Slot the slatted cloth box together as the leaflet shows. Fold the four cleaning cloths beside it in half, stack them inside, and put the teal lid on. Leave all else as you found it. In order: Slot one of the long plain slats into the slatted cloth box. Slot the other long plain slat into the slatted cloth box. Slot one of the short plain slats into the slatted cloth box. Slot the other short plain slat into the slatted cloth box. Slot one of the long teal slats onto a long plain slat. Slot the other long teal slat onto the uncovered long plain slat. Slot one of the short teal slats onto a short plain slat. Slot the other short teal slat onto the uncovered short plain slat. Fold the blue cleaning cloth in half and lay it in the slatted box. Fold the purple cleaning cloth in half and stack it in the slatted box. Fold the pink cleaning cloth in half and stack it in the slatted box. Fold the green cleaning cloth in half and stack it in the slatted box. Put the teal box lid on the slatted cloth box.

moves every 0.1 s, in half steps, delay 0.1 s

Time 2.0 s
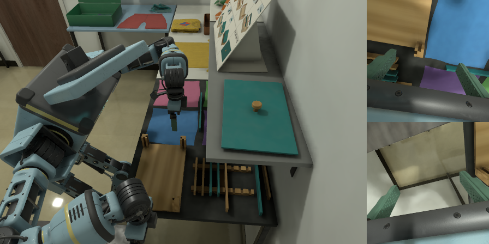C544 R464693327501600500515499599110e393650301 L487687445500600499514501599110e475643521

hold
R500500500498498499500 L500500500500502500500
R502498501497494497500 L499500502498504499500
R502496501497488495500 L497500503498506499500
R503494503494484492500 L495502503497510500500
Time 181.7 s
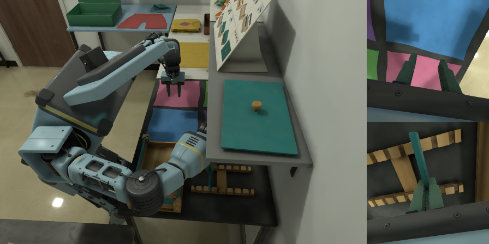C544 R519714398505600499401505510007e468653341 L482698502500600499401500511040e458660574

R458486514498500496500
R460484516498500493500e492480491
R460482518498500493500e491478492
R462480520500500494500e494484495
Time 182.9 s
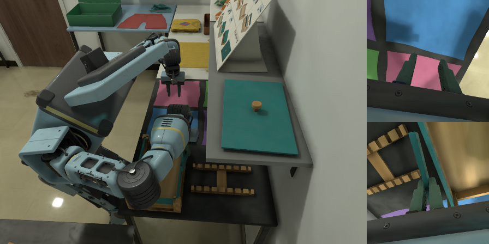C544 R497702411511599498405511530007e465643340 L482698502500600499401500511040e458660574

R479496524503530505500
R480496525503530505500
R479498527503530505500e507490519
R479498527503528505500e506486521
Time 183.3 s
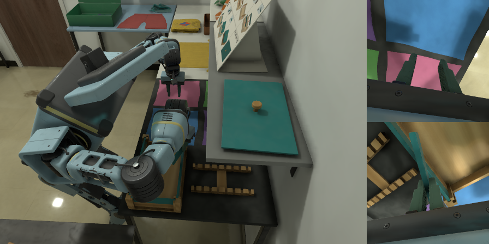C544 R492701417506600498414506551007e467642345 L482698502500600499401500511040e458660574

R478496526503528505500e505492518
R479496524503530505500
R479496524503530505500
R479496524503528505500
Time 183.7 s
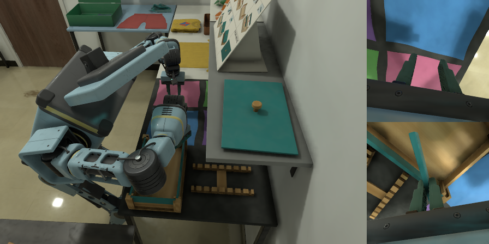C544 R488700423502600500428502569007e469640349 L482698502500600499401500511040e458660574

R479498524503528505500
R482502521505530504500
R483504520507530504500
R483502520507528504500
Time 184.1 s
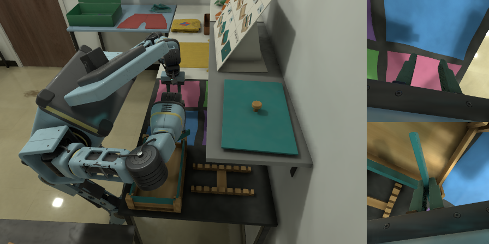C544 R483700428498600503445497584007e470640352 L482698502500600499401500511040e458660574

R483502520505528504500e501492508
R480502520505530504500
R480502520505530504500
R483502520506528505500
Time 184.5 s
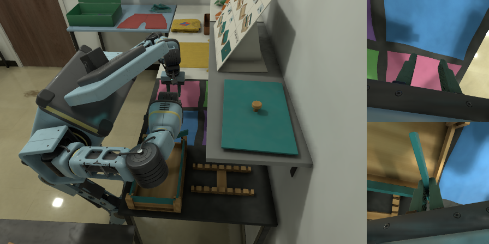C544 R479700432497600508466492594007e470639353 L482698502500600499401500511040e458660574

R484502521507528504500
R483502520506530502500
R482502521505530504500
R483502520505528504500
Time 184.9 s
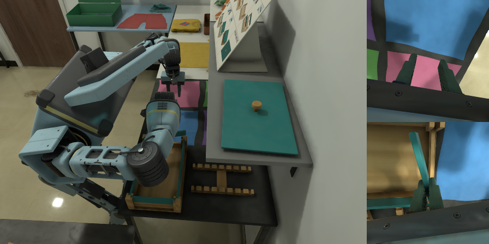C544 R475701437496599513488487598007e470639354 L482698502500600499401500511040e458660574

R484502518505526504500
R487502515505522504500
R491502511504516501500
R493500508503512500500e497490503
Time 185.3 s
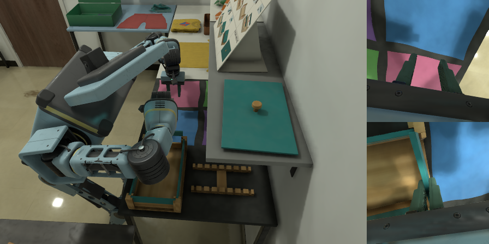C544 R472701441496598517507483598007e471639356 L482698502500600499401500511040e458660574

R496500505502506501500
hold
hold
hold
R501500498
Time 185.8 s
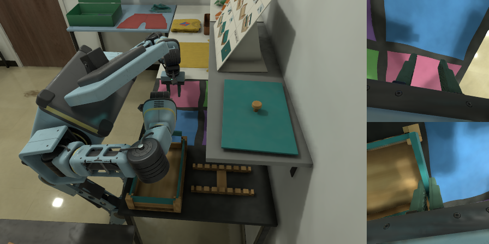C544 R472701441496598518510482598007e471638356 L482698502500600499401500511040e458660574

R501502498
R501506498
R501508498
R501506498
R501506498
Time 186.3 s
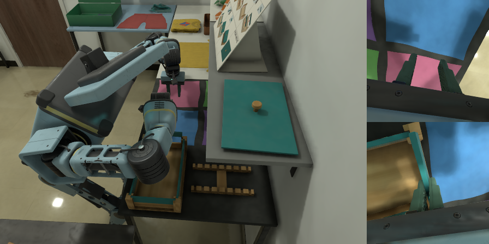C544 R472703441496598518510482598007e471638356 L482698502500600499401500511040e458660574

R501506498
R501506498500502500500
R501504498
R500504500
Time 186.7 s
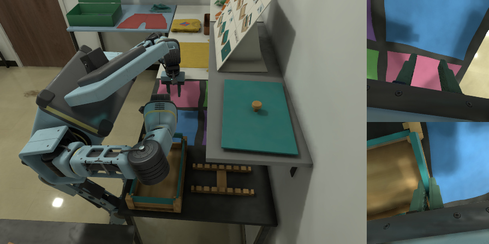C544 R472704441496598518511482598007e471639356 L482698502500600499401500511040e458660574

R500504500
R500504500
hold
R500502500
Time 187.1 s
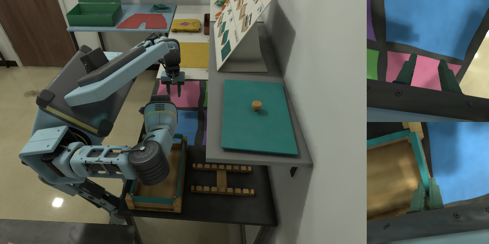C544 R472705441496598518511482598007e471640355 L482698502500600499401500511040e458660574

R500504500
hold
R498502499
hold
